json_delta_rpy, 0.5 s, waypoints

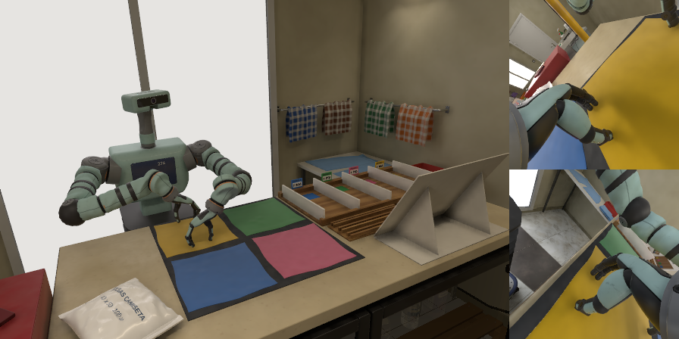R 374 55 13, 0 0 -100, 1 100 0, 51, tips 13 7 104, 18 71 105, 4 71 105. L 570 51 13, 0 0 -100, 1 100 0, 50, tips 13 -8 104, 18 -70 106, 3 -71 105. Base. Camera 1586 -217 589, -86 41 -31, 44 90 -5

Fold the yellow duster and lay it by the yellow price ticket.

{"right": {"position": {"x": 0.9, "y": 1.8, "z": -4.0}, "rotation": {"roll": 0.0, "pitch": 0.0, "yaw": 0.5}, "grip": 0.64, "thumb": {"thumb_x": 0.0, "thumb_y": 0.2, "thumb_z": 0.0}, "index": {"index_x": 0.0, "index_y": -0.2, "index_z": 0.0}, "middle": {"middle_x": 0.0, "middle_y": 0.3, "middle_z": 0.0}}, "left": {"position": {"x": 0.0, "y": 0.0, "z": -4.0}, "rotation": {"roll": 0.0, "pitch": -0.1, "yaw": -0.2}, "thumb": {"thumb_x": 0.3, "thumb_y": -0.7, "thumb_z": -0.1}, "index": {"index_x": 0.0, "index_y": -0.1, "index_z": 0.0}, "middle": {"middle_x": 0.7, "middle_y": 0.4, "middle_z": 0.0}}, "base": {"forward": 0.0, "left": -0.1, "turn_left": 0.0}}
